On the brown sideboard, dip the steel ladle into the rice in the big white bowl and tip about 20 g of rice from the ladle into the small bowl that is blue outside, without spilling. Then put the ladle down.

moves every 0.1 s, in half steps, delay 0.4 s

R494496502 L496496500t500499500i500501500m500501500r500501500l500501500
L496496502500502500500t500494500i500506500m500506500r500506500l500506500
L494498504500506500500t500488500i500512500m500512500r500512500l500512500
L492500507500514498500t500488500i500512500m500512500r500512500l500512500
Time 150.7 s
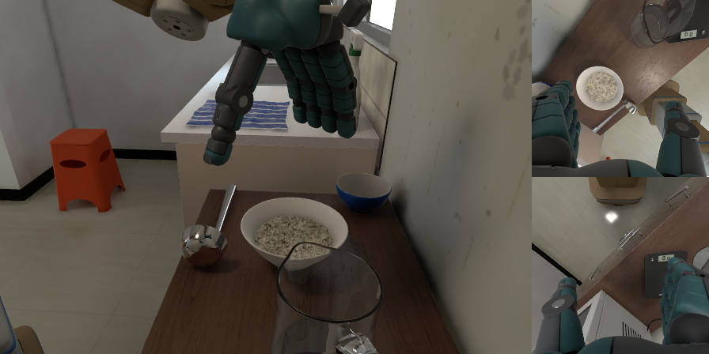C526 R449559262500600501575499566157t500404681i543593684m514593684r486593684l457593684e373506294 L507543367500600500425500434156t500597680i543407683m514407683r486407683l457407683e465508432

L489502509500522498500t500490500i500511500m500511500r500511500l500511500
L487502513500528500500t500490499i500511500m500511500r500511500l500511500
L487504515500534500500t500490500i500511500m500511500r500511500l500511500
L487506515500536498500t500490500i500511500m500511500r500511500l500511500
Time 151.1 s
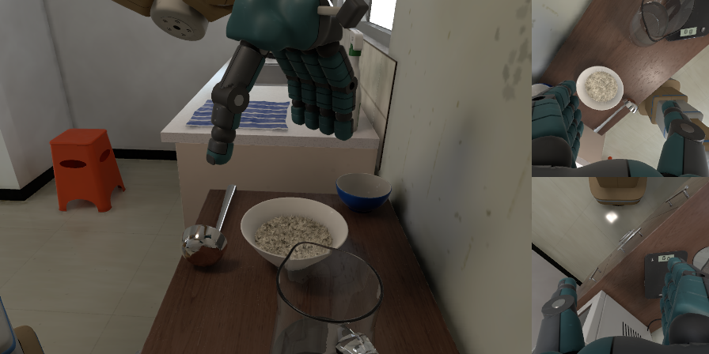C526 R449559262500600501575500566157t500404681i543593684m514593684r486593684l457593684e373506294 L507544367500600500423500436153t500591681i543413684m514413684r486413684l457413684e465508432

L487506515500536498500t500490500i500511500m500511500r500511500l500511500
L485506517502536498500t500490500i500511500m500511500r500511500l500511500
L485506515502536500500t500490500i500511500m500511500r500511500l500511500
L485506515500536500500t500490500i500511500m500511500r500511500l500511500
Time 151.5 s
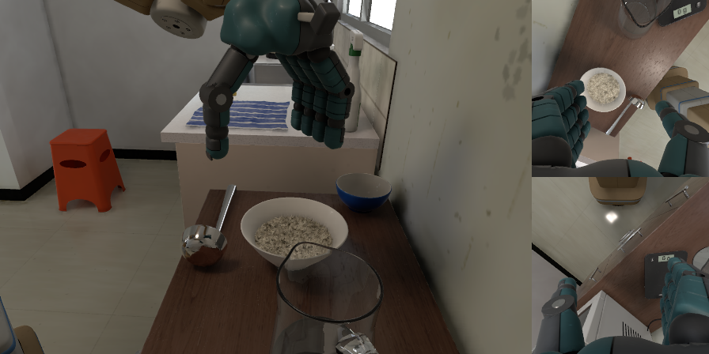C526 R449559262500600501575500566157t500404681i543593684m514593684r486593684l457593684e373506294 L505546369501600500410501457123t500577681i543429684m514429684r486429684l457429684e464508436

L487506515500536498500t500490500i500511500m500511500r500511500l500511500
L487506517500536498500t500490500i500512500m500512500r500512500l500512500
L485506515500538500500t500490500i500512500m500512500r500512500l500512500
L485506515502538500500t500490500i500512500m500512500r500512500l500512500
